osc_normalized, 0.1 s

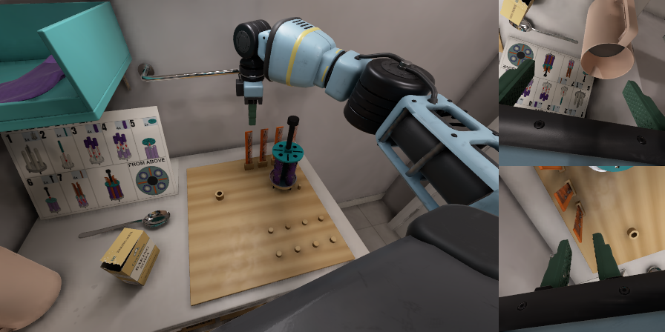R 653 -232 241, 0 0 -100, -94 33 0, 28. L 355 348 361, 43 1 -90, 0 100 1, 110. Base. Camera 166 -30 562, 65 -26 -71, -37 -93 0

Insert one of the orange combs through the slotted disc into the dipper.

[0.014, 0.006, -0.036, -0.009, 0.004, 0.057, 0.49, 0.000, 0.000, 0.000, 0.000, 0.000, 0.000, -1.00, 0.000, 0.000, 0.000]
